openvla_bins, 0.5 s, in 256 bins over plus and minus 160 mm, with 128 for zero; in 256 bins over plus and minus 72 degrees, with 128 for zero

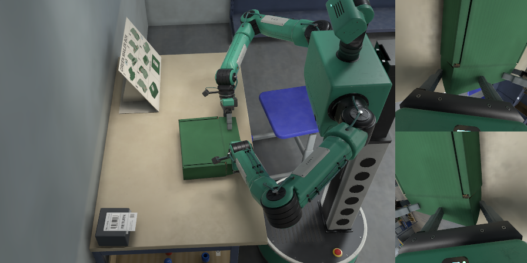R 134 -35 1899, 7 95 29, -7 -29 96, 91. L 151 116 1760, -3 21 98, -9 -97 21, 91. Base. Camera 1441, -3 -68 -74

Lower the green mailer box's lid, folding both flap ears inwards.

128 130 129 128 128 128 209 128 129 128 128 128 128 210 128 128 128
